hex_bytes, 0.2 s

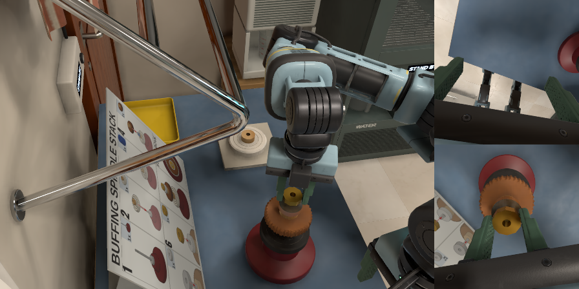R 149 623 473, 0 100 1, 98 0 -18, 35. L 239 552 226, 0 100 0, -34 0 94, 110. Base. Camera 828, 1 72 69, 100 -2 0

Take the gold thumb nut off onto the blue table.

8027FE7777FE801971FF2800800800800800800000800800800
